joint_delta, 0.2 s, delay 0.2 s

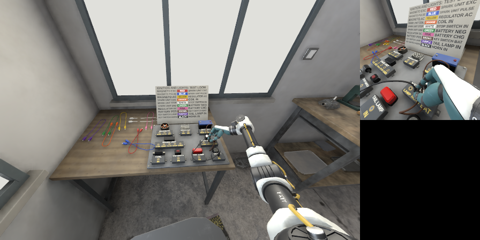R joints 34 35 59 81 -79 -15, 546 -344 66, -14 68 -72, 98 19 -2, 1, tips 16 34 124, 16 55 126, 7 45 63, -10 43 56, -22 41 51. Torso joints 372. Base. Camera 92 -10 666, 74 -20 -64, -25 -97 1

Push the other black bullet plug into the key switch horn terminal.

R499501488503500488499t503531486i506470484m500500500r500500500l501499501 B500500500
